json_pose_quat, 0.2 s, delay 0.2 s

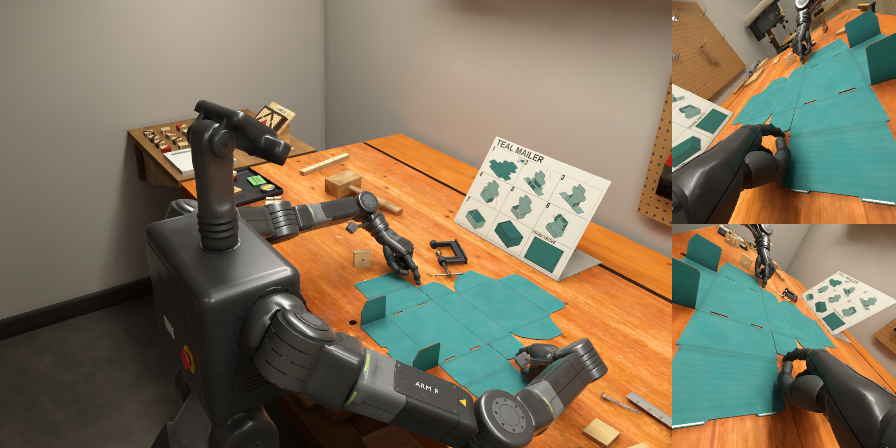R 596 -205 -3, 1 20 -98, 53 83 18, 0, tips 32 78 95, 29 110 121, 6 40 64, -9 38 59, -22 37 55. L 611 287 -4, 0 -20 -98, -46 87 -17, 0, tips 33 -78 94, 29 -110 121, 6 -40 64, -10 -38 58, -22 -38 54. Base. Camera -318 -867 934, 47 75 -46, 85 -53 0
{"right": {"position": [0.596, -0.205, -0.003], "rotation": [0.021, -0.273, -0.957, -0.098], "gripper": 0.000, "thumb": [0.032, 0.078, 0.095], "index": [0.029, 0.110, 0.121], "middle": [0.006, 0.040, 0.064], "ring": [-0.009, 0.038, 0.059], "little": [-0.022, 0.037, 0.055]}, "left": {"position": [0.611, 0.287, -0.004], "rotation": [0.023, 0.238, -0.966, 0.096], "gripper": 0.000, "thumb": [0.033, -0.078, 0.094], "index": [0.029, -0.110, 0.121], "middle": [0.006, -0.040, 0.064], "ring": [-0.010, -0.038, 0.058], "little": [-0.022, -0.038, 0.054]}, "base": [0.000, 0.000, 0.000]}

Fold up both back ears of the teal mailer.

{"right": {"position": [0.596, -0.204, -0.007], "rotation": [0.018, -0.274, -0.957, -0.097], "middle": [0.005, 0.040, 0.065], "ring": [-0.009, 0.038, 0.058], "little": [-0.022, 0.037, 0.056]}, "left": {"position": [0.612, 0.287, -0.007], "rotation": [0.022, 0.239, -0.966, 0.094], "thumb": [0.033, -0.079, 0.094], "middle": [0.005, -0.040, 0.064], "ring": [-0.010, -0.037, 0.059], "little": [-0.022, -0.037, 0.054]}}
